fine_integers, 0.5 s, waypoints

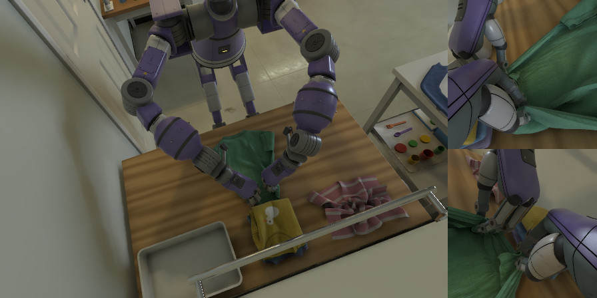R 668 -80 41, 15 15 -98, 69 69 22, 0, tips 17 49 121, 22 59 126, 4 54 124, -13 50 122. L 637 8 36, -1 8 -100, -23 97 8, 0, tips 15 -44 123, 20 -59 125, 4 -55 124, -12 -52 122. Base. Camera 943 -155 872, -50 3 -86, 25 96 -11
66768,-8015,4087,11721,28102,3084,0,1664,4869,12064,2237,5900,12647,421,5385,12444,-1269,5000,12195,63726,814,3636,-3677,31144,1339,0,1534,-4433,12254,2025,-5913,12530,410,-5531,12430,-1232,-5246,12158,0,0,0

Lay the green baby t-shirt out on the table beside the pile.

66689,-7698,3078,11444,28082,3400,0,1938,6939,10948,1963,3651,11657,444,4620,12030,-1269,4995,12196,63714,603,2995,-3744,31274,1376,16,1927,-7110,10826,1972,-3958,11699,463,-4865,12076,-1234,-5325,12159,5,2,0
